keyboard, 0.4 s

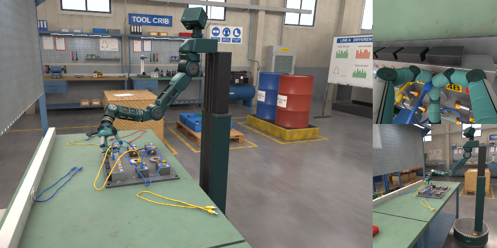R -370 500 1361, 24 91 -34, 36 24 90, 6, tips 0 -14 137, 4 2 132, -13 8 138. Base. Camera 1414, 1 24 97, 100 -2 0

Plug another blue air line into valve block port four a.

> f1 x6 thumb 0 -3 3 index 3 1 3 middle -5 2 3
